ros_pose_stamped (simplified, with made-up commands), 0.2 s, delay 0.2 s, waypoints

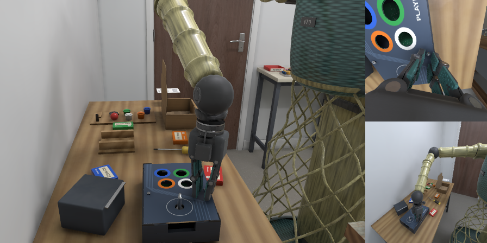R 630 224 83, 6 5 -100, -75 66 -1, 17. Base. Camera 894 747 495, -33 -86 -38, -94 35 3
pose: {position: {x: 0.6303, y: 0.2241, z: 0.0831}, orientation: {x: -0.413, y: 0.910, z: 0.011, w: 0.035}}
gripper: {position: 0.0169}
base: {forward: 0.0000, left: 0.0000, turn_left: 0.000}

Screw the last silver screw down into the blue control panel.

pose: {position: {x: 0.6239, y: 0.2271, z: 0.0830}, orientation: {x: -0.596, y: 0.802, z: 0.019, w: 0.032}}
base: {forward: 0.0004, left: 0.0000, turn_left: -0.001}
